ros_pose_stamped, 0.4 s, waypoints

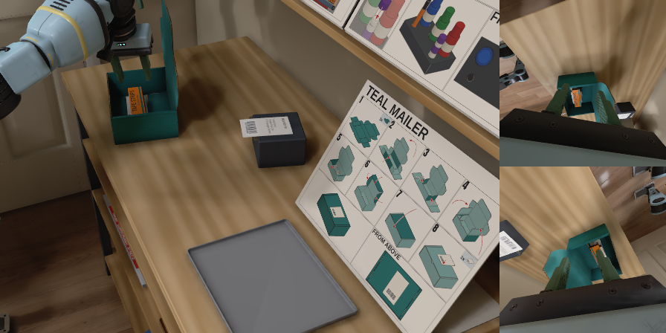R 610 -164 1029, 13 25 -96, -97 23 -7, 49. L 625 233 1029, 11 -35 -93, 95 -25 21, 50. Base. Camera 598 -1408 1667, 17 79 -59, 98 -21 0
right_pose: {position: {x: 0.6104, y: -0.1636, z: 1.0288}, orientation: {x: -0.619, y: 0.773, z: 0.058, w: 0.127}}
right_gripper: {position: 0.0489}
left_pose: {position: {x: 0.6245, y: 0.2334, z: 1.0291}, orientation: {x: 0.787, y: 0.588, z: -0.059, w: 0.176}}
left_gripper: {position: 0.0501}
base: {forward: 0.0000, left: 0.0000, turn_left: 0.000}

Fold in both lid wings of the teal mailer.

right_pose: {position: {x: 0.6852, y: -0.1866, z: 1.0269}, orientation: {x: -0.624, y: 0.736, z: 0.173, w: 0.198}}
left_pose: {position: {x: 0.6834, y: 0.1928, z: 1.0283}, orientation: {x: 0.622, y: 0.735, z: -0.167, w: 0.211}}
base: {forward: 0.0001, left: -0.0001, turn_left: 0.000}
